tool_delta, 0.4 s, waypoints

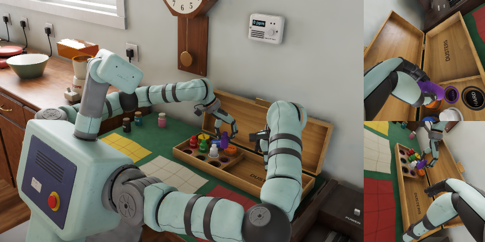R 232 530 826, 0 100 0, -5 0 100, 81, tips 13 -10 103, 18 89 104, 3 90 105. L 160 615 1098, 0 100 0, -99 0 15, 23, tips 12 -22 104, 17 -56 105, 4 -58 105. Base. Camera 733, 0 45 89, 100 0 0

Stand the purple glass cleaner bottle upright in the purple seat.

R500501500 L504492542500500500485t501492498i500504499m500504499 B500500500
